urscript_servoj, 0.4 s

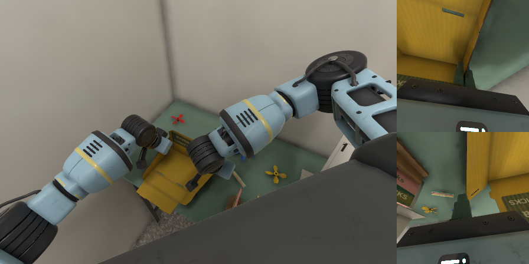R joints 102 31 -118 119 59 -89 149, 387 -201 57, 21 -37 -91, 80 59 -5, 0. L joints 70 5 -68 70 48 -68 6, 549 -55 31, 25 -31 -92, 79 62 0, 1. Torso joints 478. Base. Head -21 50. Camera 134 -28 596, 61 -23 -76, -36 -93 0
servoj([1.7754, 0.5438, -2.0612, 2.0783, 1.0351, -1.5479, 2.5945]) # right
rq_move(255) # right
servoj([1.2256, 0.0939, -1.1923, 1.2249, 0.8354, -1.1922, 0.0969]) # left
rq_move(252) # left
set_torso([0.478])
set_base([0.000, 0.000, 0.0000])
set_head([-0.3642, 0.8650])

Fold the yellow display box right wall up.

servoj([1.7790, 0.5354, -2.0385, 2.0994, 0.8964, -1.4832, 2.6208]) # right
servoj([1.2225, 0.0925, -1.1928, 1.2260, 0.8392, -1.1891, 0.0943]) # left
rq_move(255) # left
set_base([0.000, 0.000, 0.0002])
